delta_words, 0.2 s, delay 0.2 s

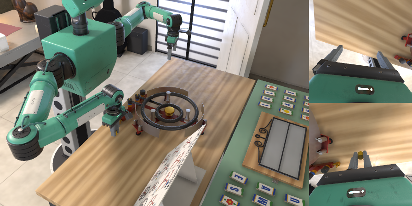R -153 902 923, 0 100 -1, -47 -1 -88, 17. L 132 834 1555, 0 100 0, -31 0 -95, 110. Base. Camera 1006, 2 62 78, 100 -3 0

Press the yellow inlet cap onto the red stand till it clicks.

R left 3 down 3 away 99 tipaway 0 close 17 L right 0 tipaway 0 B500500500
